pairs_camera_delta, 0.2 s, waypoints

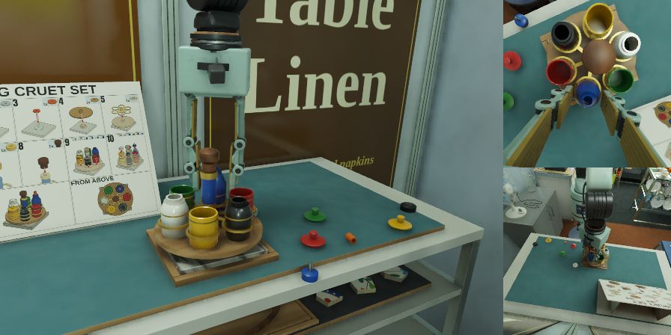R -71 19 755, -4 95 31, -100 -5 2, 55. Camera 381, 3 -95 -32

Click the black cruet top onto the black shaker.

position x=+28 y=-70 z=-16 rotation rx=+0.1 ry=+0.0 rz=+0.1 grip=-5
